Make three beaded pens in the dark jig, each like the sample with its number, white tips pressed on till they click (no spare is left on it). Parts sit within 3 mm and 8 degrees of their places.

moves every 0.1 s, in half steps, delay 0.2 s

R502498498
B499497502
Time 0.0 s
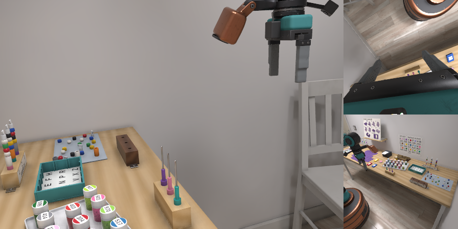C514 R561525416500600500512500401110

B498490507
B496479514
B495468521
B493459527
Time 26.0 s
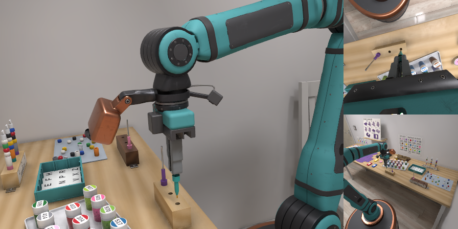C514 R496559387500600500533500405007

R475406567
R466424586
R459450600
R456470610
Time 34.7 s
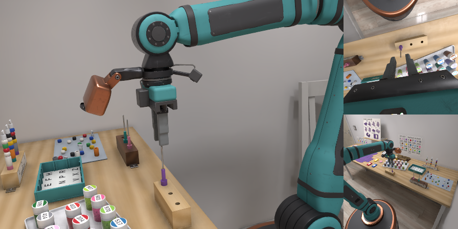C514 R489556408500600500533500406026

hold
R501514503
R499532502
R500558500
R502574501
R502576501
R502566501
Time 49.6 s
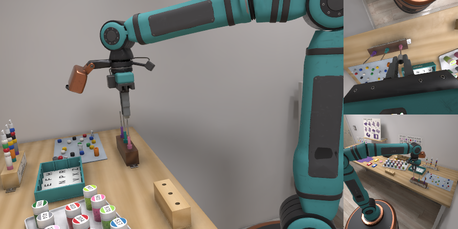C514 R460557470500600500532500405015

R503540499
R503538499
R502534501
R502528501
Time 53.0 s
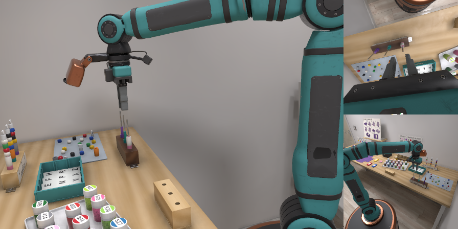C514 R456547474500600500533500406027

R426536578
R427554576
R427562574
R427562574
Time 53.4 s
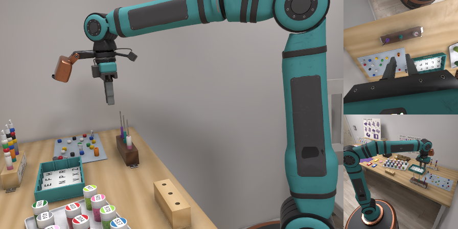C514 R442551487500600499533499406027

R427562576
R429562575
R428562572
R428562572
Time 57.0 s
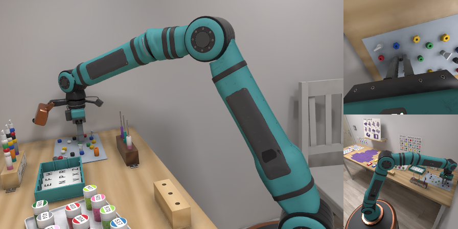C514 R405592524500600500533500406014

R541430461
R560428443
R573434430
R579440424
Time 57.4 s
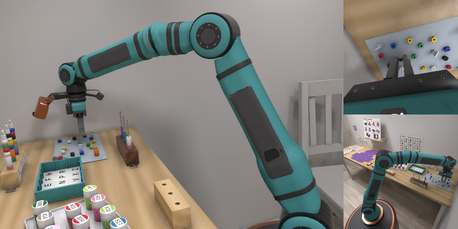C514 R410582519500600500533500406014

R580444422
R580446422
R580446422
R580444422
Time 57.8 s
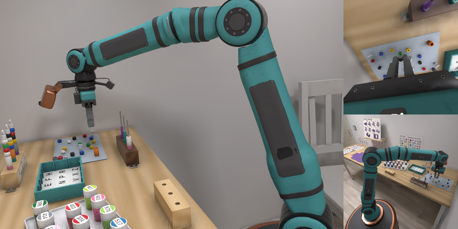C514 R425571505500600501533501406014

R582444423
R582444423
R582446423
R580448422
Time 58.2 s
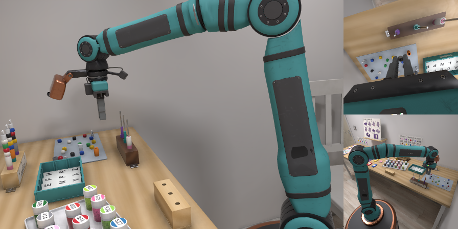C514 R439561490500600501533501406014

R577456425
R569476435
R556500448
R535516468
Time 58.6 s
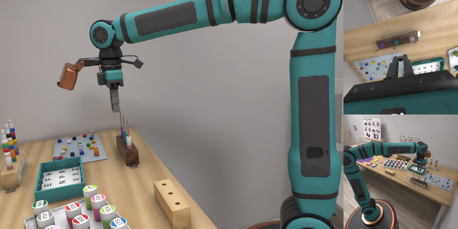C514 R454552476500600501533501406014

R519522483
R508518494
hold
hold
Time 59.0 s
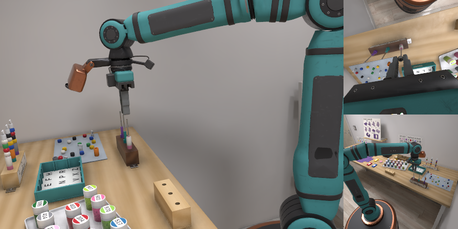C514 R460555470500600500533500406014

hold
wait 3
R500498500
R500502500
R500506500
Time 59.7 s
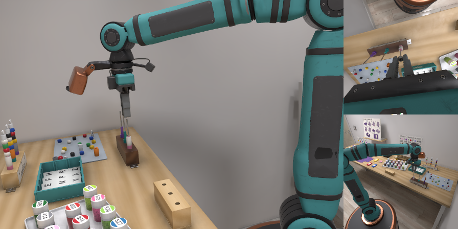C514 R460556470500600500533500406014

R502508501
R503508499
R503510499
R503510499
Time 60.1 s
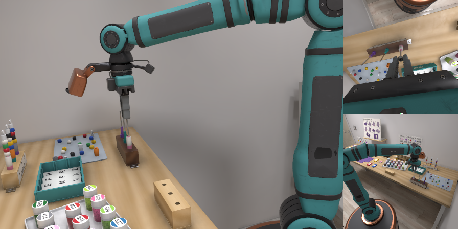C514 R460558470500600500533500406014

R502510501
R502508501
R502508501
R503510499
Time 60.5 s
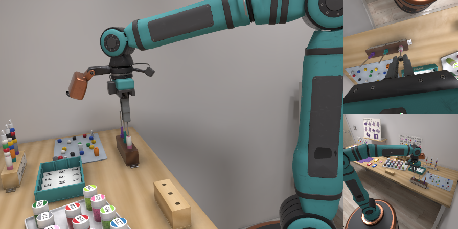C514 R460560470500600500533500406014

R503510499
R503510499
R504510501
R504510501
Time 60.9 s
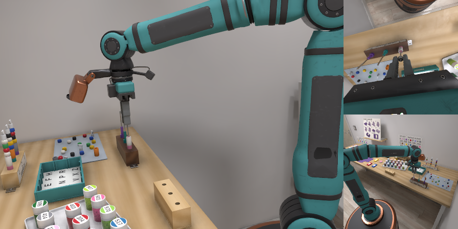C514 R460562470500600500533500406014

R503510499
R503508499
R503508499
R502510501
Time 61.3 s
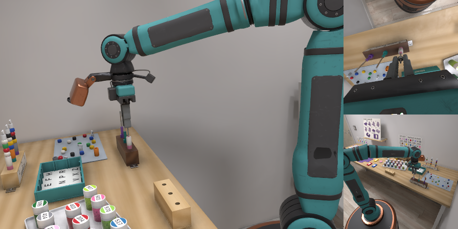C514 R460565470500600500533500406014

R502510501
R502510501
R503510499
R503510499
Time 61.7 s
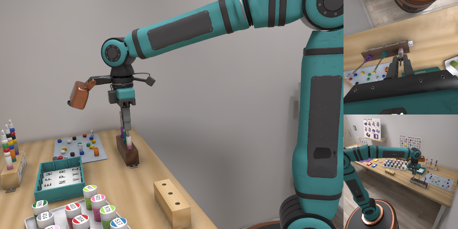C514 R460567470500600500533500406014

R503510499
R504508499
R504508501
R502508501
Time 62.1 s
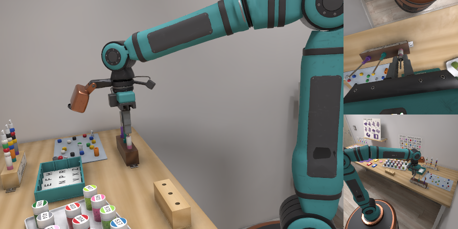C514 R460570470500600500533500406014

R502510501
R503508499
hold
R503500499499500502513
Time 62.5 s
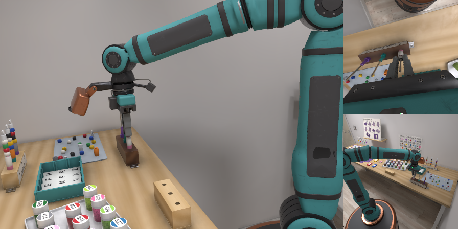C514 R460572470500600500533500406014

hold
hold
hold
hold
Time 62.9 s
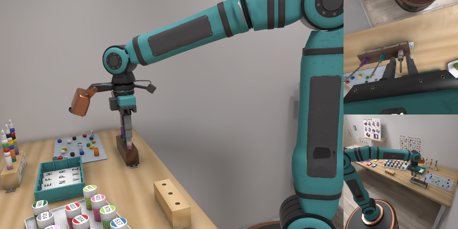C514 R460572470499600500533500406027

hold
R502482501
R502464501
R503436499
R500412500500502500500
R484398503501506498500
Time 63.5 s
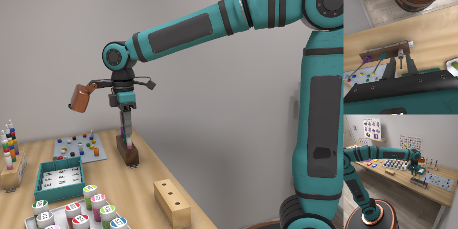C514 R460566470499600500533500406027

R464400507501512498500
R433424512500518500500
R409452516500522500500
R393486518500524500500
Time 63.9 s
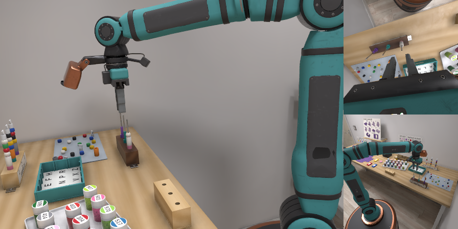C514 R453548471500600500526500404027

R387508519500526500500
R386522519500526500500
R386528520500526500500
R390534519500526502500
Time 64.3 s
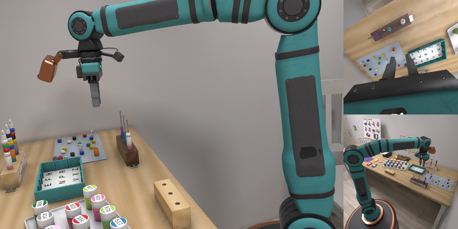C514 R432548475500600500510500401027

R393540518500526502500
R404556517500526502500
R416574515502526502500
R437592513502524502500
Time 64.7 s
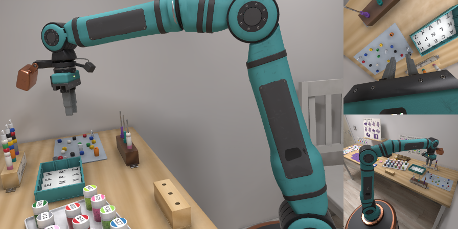C514 R411557478500600500493500400027

R457598507500520502500
R475592506500514500500
R488578502500508500500
R496556501
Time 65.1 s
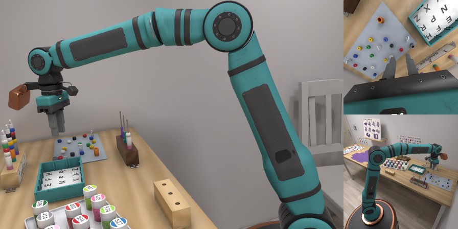C514 R401575480500600500479500402027

R500538500
R502516500
R502504500
hold
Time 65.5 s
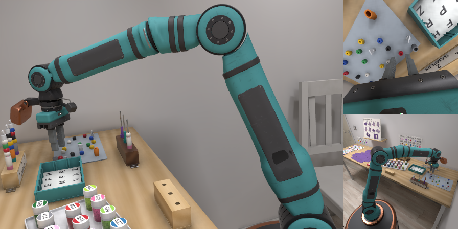C514 R400584480500600500478500403027

hold
R502506502
R502518502
R502530500
R502534500
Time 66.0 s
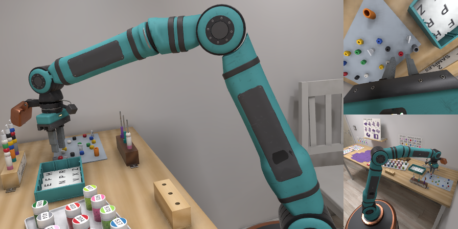C514 R400586481500600500478500403027

R504528499
R504520499
hold
R502502500
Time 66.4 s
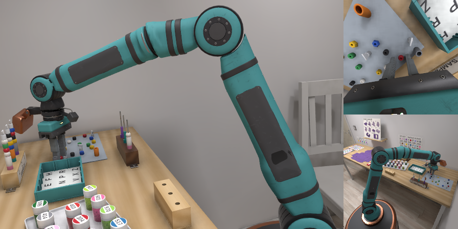C514 R400592480500600500478500403027

hold
R502498500500500500473
R502496500
hold
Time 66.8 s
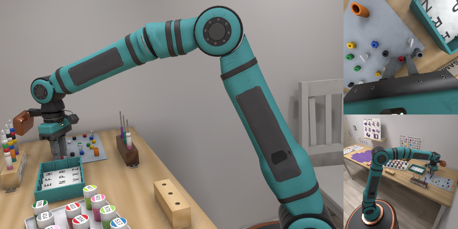C514 R400592480500600500478500403026

hold
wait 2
R504482499
R508466500
R522440497
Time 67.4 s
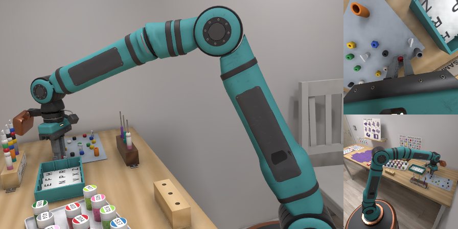C514 R400592480500600500478500403014

R541426493
R567418489
R587422486500498500500
R599430483500488500500
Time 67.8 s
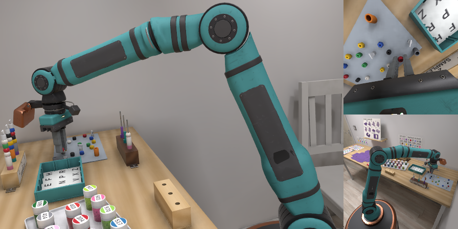C514 R405581480500600500478500403014

R603438483500476500500
R604446481500466500500
R602450482500460500500
R601450483500460500500
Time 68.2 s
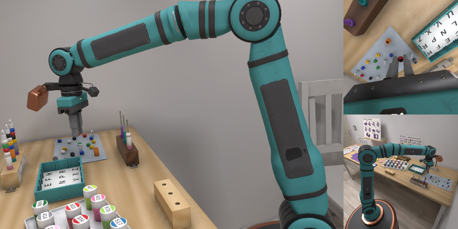C514 R423569477500600500488500401014

R598450484500460498500
R599450484498460498500
R596454484498462500500
R590464484500472500500
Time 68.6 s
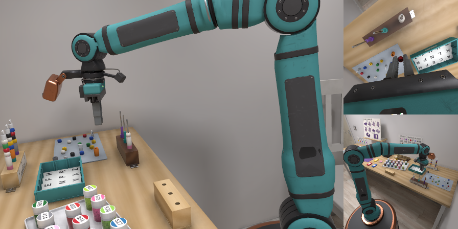C514 R442560473500600501515501401014

R578476486500480500500
R553496491
R531510495
R513512498
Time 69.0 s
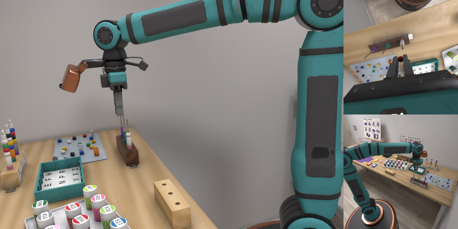C514 R458554471499600500532500405014

hold
hold
hold
hold
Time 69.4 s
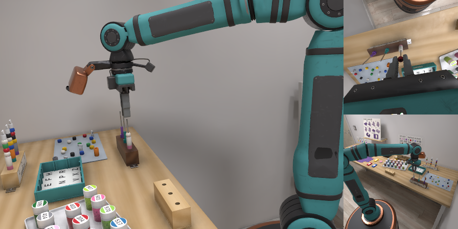C514 R460556470500600500533500405014

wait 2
R502500501
R503502499
R504506499
R504508499
R502510501
R502510501
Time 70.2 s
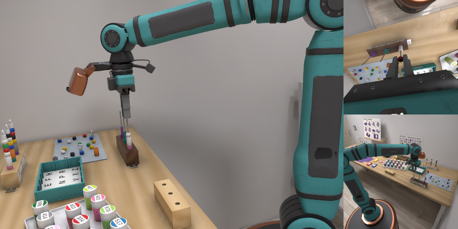C514 R460557470500600500533500405014

R503510499
R503510499
R503510499
R502510501
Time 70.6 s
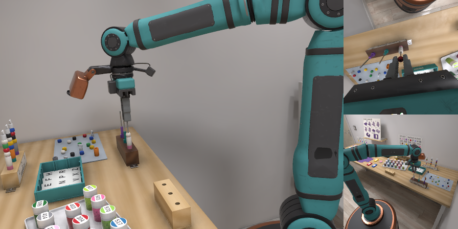C514 R460560470500600500533500405014

R502510501
R502510501
R503510499
R504510499
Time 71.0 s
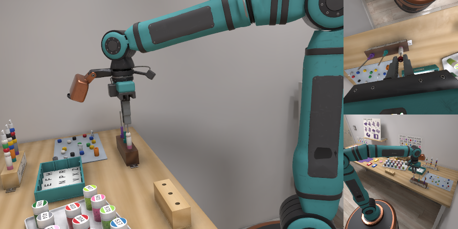C514 R460562470500600500533500405014

R504510499
R502510501
R502510501
R503510499
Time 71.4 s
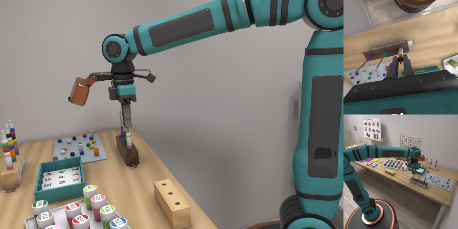C514 R460565470500600500533500405014

R503510499
R503510499
R502510501
R502510501
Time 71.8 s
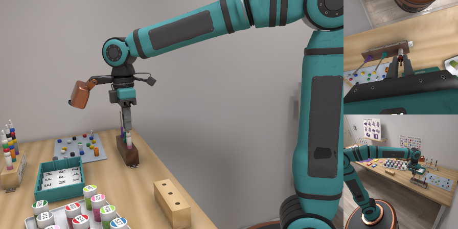C514 R460567470500600500533500405014

R503508499
hold
R503498499500500500513
R502498501
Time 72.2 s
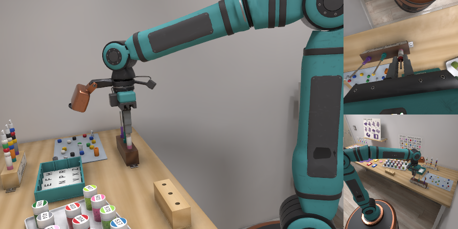C514 R460569470500600500533500405014

hold
hold
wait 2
R504482499
R502462501
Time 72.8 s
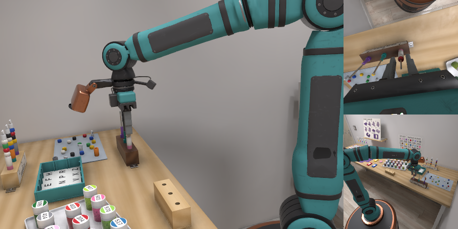C514 R460569470500600500533500405027

R501430503
R494410506
R479408518
R459428533
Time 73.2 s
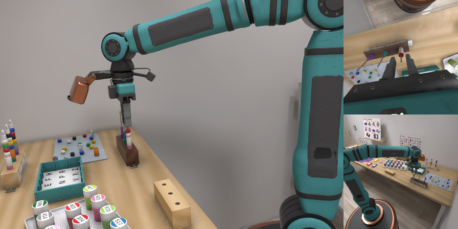C514 R460558471500600500533500405027

R436470552
R419508563
R412540571
R413554569
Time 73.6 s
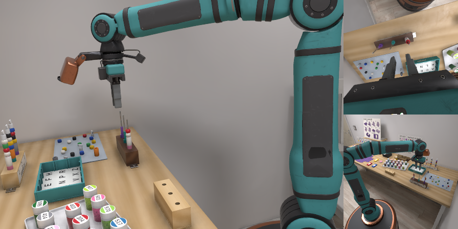C514 R449551479500600500533500405027

R415558568
R415558568
R415560568
R415560568
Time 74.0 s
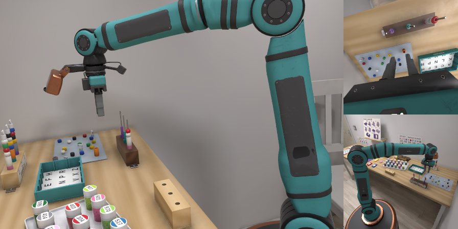C514 R431562492500600499533499405027

R418558567
R419558563
R432556555
R447554543
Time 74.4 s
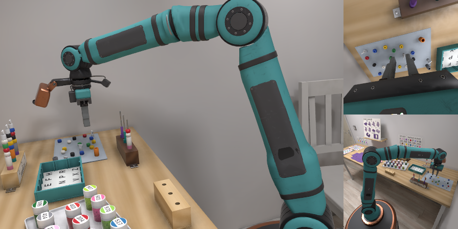C514 R415573505500600499533499405027

R467544527
R485534514
R496518505
hold
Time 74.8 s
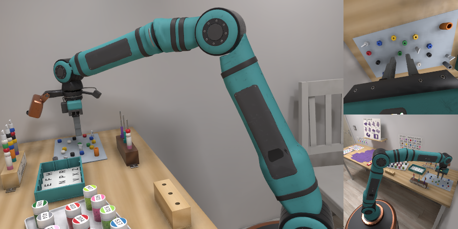C514 R407583511500600499533499405027

hold
hold
R503506499
R503516499502500501500
R503528499
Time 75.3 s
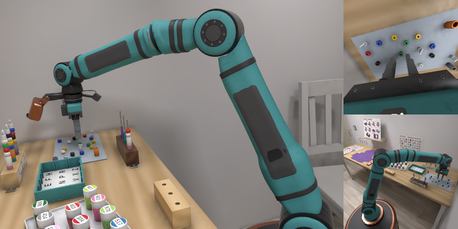C514 R407584512500600500533500405027

R503532499
R502528501
R502520501
R503510499
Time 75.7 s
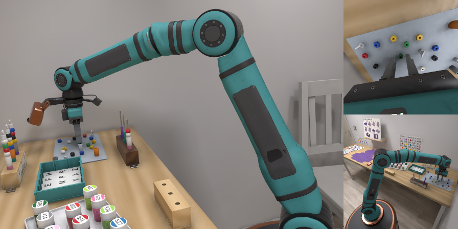C514 R407590512500600500533500405027

R503502499
hold
R502496501500500500473
hold
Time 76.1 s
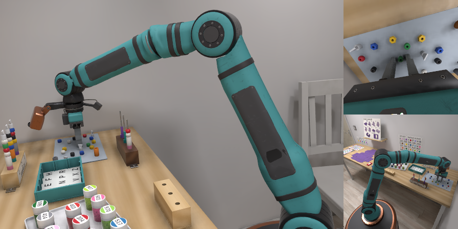C514 R407592511500600500533500405027

hold
hold
hold
hold
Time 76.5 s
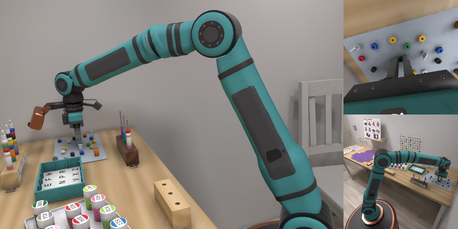C514 R407592512500600500533500405013

R504482499
R508462496
R519434488
R532414475
R552408461
R569416448
